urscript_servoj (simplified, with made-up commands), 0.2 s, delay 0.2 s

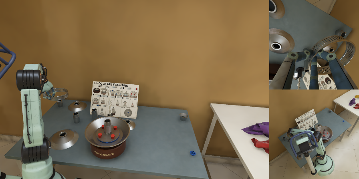R joints -29 -4 100 -16 62 41, 429 168 245, 22 -3 -98, 97 -13 22, 0, tips 0 -11 145, 5 3 145, -4 3 146. Torso joints 58. Base. Camera -596 -556 913, 88 7 -47, 10 -99 4
servoj([-0.5038, -0.0619, 1.7403, -0.2711, 1.0865, 0.7236])
rq_move(255)
set_thumb([0.000, -0.011, 0.145])
set_index([0.005, 0.003, 0.145])
set_middle([-0.004, 0.003, 0.146])
set_torso([0.058])
set_base([0.000, 0.000, 0.0000])

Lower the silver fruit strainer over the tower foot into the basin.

servoj([-0.2890, -0.1324, 1.6389, -0.1687, 1.2002, 0.4407])
rq_move(202)
set_thumb([0.000, 0.012, 0.131])
set_index([-0.024, -0.014, 0.119])
set_middle([0.025, -0.015, 0.118])
set_base([0.000, 0.000, 0.0001])
